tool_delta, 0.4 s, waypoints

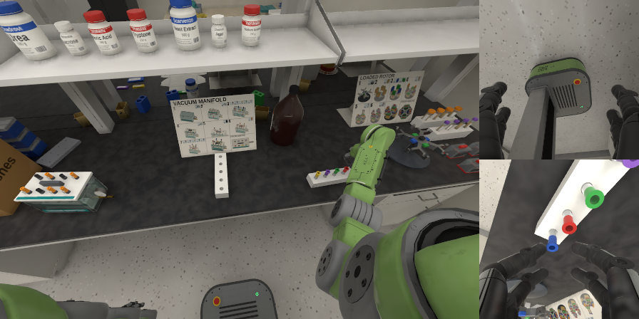R 536 664 513, 29 91 29, -71 0 70, 30, tips 18 -23 147, 18 23 147, -18 23 147, -18 -23 147. L -441 993 -72, 29 96 -3, 12 0 99, 126, tips 18 74 147, 18 -74 147, -18 -74 147, -18 74 147. Base. Head -8 51. Camera 1688, 0 78 62, 100 0 0

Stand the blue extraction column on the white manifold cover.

R475489512496489494501t500500500i500500500m500500500r500500500 L500500500500500500500r500500500 B500500500
